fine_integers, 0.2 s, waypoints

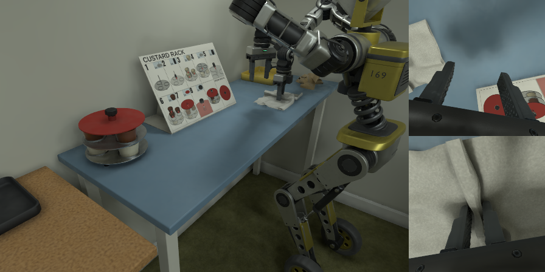R 360 -40 14, 0 0 -100, 21 -98 0, 16. L 335 175 162, 0 0 -100, 34 94 0, 59. Base. Camera -343 1077 463, 66 -59 -46, -66 -75 0
36033,-4016,1351,31229,3295,-41,1646,33468,17527,16180,-5361,-30947,24,5946,0,0,0

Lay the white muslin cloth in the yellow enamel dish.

36016,-4066,949,31251,3428,-19,1474,33439,17440,16200,-5361,-30943,21,5946,-20,-3,-1
